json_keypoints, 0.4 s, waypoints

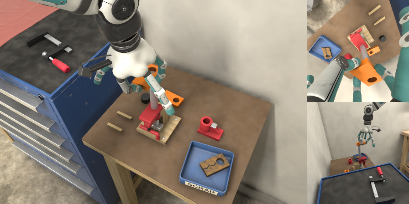R 589 -30 1049, 16 5 -99, 94 30 17, 47, tips 0 -5 145, 102 -33 137, 27 35 148, -28 36 148, -102 -33 137. Base. Camera 338 -395 1504, 40 51 -76, 74 -67 -5
{"arm": {"points": [569.7, -36.1, 1166.8, 557.6, -39.9, 1042.9, 620.3, -19.6, 1054.2], "thumb": [0.0, -4.6, 145.0], "index": [102.4, -33.1, 136.8], "middle": [27.3, 34.8, 147.9], "ring": [-28.3, 35.5, 148.0], "little": [-102.1, -33.4, 136.8]}, "base": [0.0, 0.0, 0.000]}

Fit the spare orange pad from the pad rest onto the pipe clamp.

{"arm": {"points": [570.2, -36.3, 1085.7, 565.1, -37.8, 963.0, 613.8, -22.0, 971.8], "thumb": [0.0, 2.4, 140.9], "index": [102.2, -33.0, 137.0], "middle": [18.0, 27.7, 145.4], "ring": [-20.2, 29.2, 146.7], "little": [-102.5, -33.1, 136.3]}, "base": [0.0, -0.1, 0.000]}
